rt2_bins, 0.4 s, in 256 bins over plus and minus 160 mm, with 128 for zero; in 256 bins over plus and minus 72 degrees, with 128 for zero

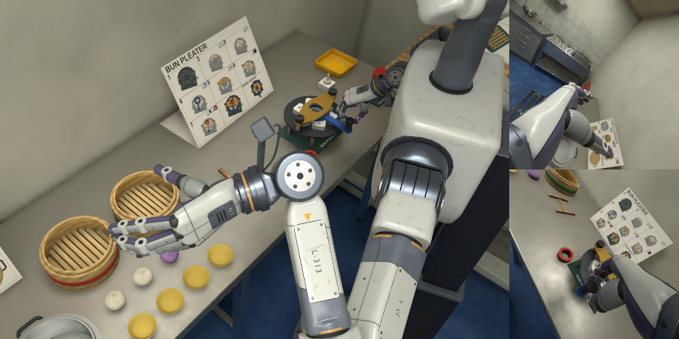R 242 -425 141, 2 -2 -100, 99 17 2, 18, tips 15 29 124, 23 63 125, 5 62 125, -10 44 56, -22 42 50. L 438 474 667, 98 -4 -22, -3 -100 4, 96, tips 15 12 123, 21 -106 124, 4 -106 125, -13 -107 122, -28 -104 102. Base. Camera 158 839 1220, 20 -64 -74, -94 -35 4

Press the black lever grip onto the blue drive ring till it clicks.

0 128 128 117 128 128 128 248 129 129 127 128 128 128 128 126 127 128 128 128 128 128 128 128 128 128 128 128 128 0 128 128 128 128 128 128 128 128 128 128 128 128 128 128 128 128 128 128
